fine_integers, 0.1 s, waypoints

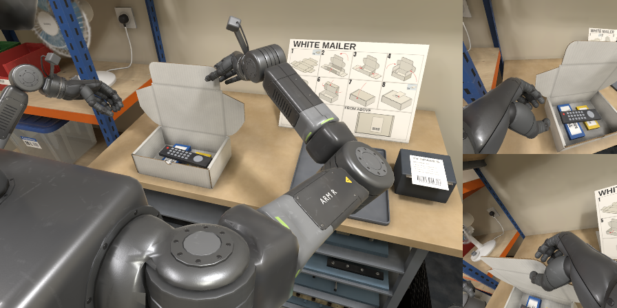R 616 21 1126, 1 86 -50, 100 -1 0, 27, tips 15 26 125, 21 68 125, 4 68 125, -13 69 122, -28 71 109. L 510 304 1042, 4 -67 -74, -100 -6 0, 31, tips 15 -24 124, 21 -70 126, 4 -70 125, -13 -70 121, -28 -73 109. Base. Camera -103 -316 1470, 72 31 -62, 34 -94 -7
61556,2127,112649,-15959,-15775,-9172,2707,1518,2589,12451,2104,6779,12530,404,6812,12492,-1261,6873,12167,-2759,7070,10931,51033,30355,104234,18582,-17419,7163,3100,1499,-2373,12426,2075,-6988,12580,357,-6959,12523,-1258,-7043,12131,-2798,-7305,10878,0,0,0

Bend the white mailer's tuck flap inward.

61568,2135,112736,-15964,-15766,-9172,1569,1525,3237,12454,2104,6113,12534,405,6292,12495,-1262,6201,12170,-2765,6396,10934,51042,30302,104241,18595,-17545,7157,3059,1507,-2373,12406,2062,-6950,12521,353,-6991,12498,-1260,-7036,12135,-2704,-7332,10878,5,22,2
